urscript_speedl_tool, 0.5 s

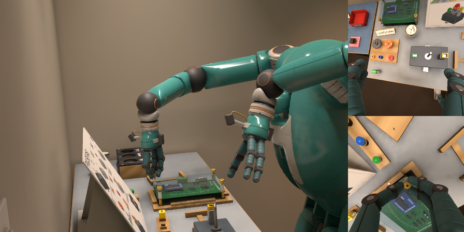R -102 521 1797, 0 100 4, 45 -3 89, 6, tips 0 -12 145, 12 11 146, -12 11 146. L 133 398 1306, -39 87 -29, -20 23 95, 126, tips 0 84 140, 12 -83 141, -12 -83 141. Base. Camera 600, -1 18 98, 100 7 0

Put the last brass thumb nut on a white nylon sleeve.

speedl(in_tool([0.001, -0.001, 0.006, -0.01, -0.02, 0.10]), a=5) # right
rq_move(255) # right
set_thumb([0.000, 0.000, 0.000]) # right
set_index([0.000, 0.000, 0.000]) # right
set_middle([0.000, 0.000, 0.000]) # right
speedl(in_tool([0.000, 0.000, 0.000, 0.00, 0.00, 0.00]), a=5) # left
rq_move(0) # left
set_thumb([0.000, 0.000, 0.000]) # left
set_index([0.000, 0.000, 0.000]) # left
set_middle([0.000, 0.000, 0.000]) # left
set_base([0.000, 0.000, 0.000])
